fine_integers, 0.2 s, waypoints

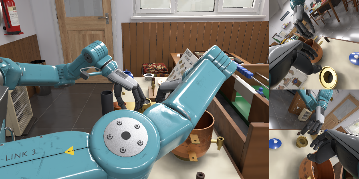R 622 3 217, -3 14 -99, -20 97 14, 23, tips 15 28 124, 24 66 125, 6 66 125. L 545 129 186, 11 -8 -99, -78 62 -14, 30, tips 15 -24 124, 24 -70 125, 6 -70 125. Base. Camera 366 -483 529, 28 87 -40, 95 -31 -1
62195,254,21738,3093,-31008,-2228,2324,1491,2805,12392,2357,6641,12523,603,6617,12481,54472,12884,18612,-13365,27686,-1869,3018,1507,-2435,12407,2351,-6953,12515,595,-6953,12503,0,0,0

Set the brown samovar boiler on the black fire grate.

62203,279,21738,3090,-31013,-2235,2300,1498,2783,12396,2355,6647,12521,601,6624,12478,54490,12907,18607,-13367,27690,-1856,3054,1519,-2347,12425,2351,-6980,12543,593,-6972,12510,-377,-4648,520
